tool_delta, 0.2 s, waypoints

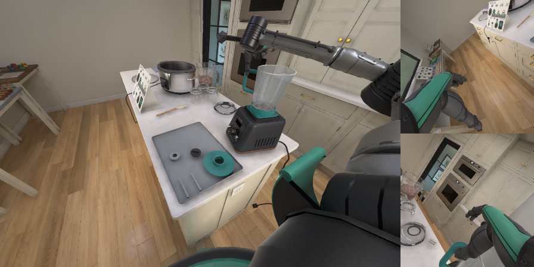R 219 147 632, 24 86 45, 39 -51 77, 81, tips 15 -1 124, 24 95 126, 6 94 125, -10 40 66, -21 39 60. L -552 159 60, 0 100 0, 50 0 -87, 96, tips 15 12 123, 21 -106 124, 4 -106 125, -13 -107 122, -28 -104 102. Base. Head -30 40. Camera 534, 1 65 76, 100 -1 0

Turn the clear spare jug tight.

R483548528499501500499t500501501i500500500m500500500r500500500l500500500 L501500500 B500500500
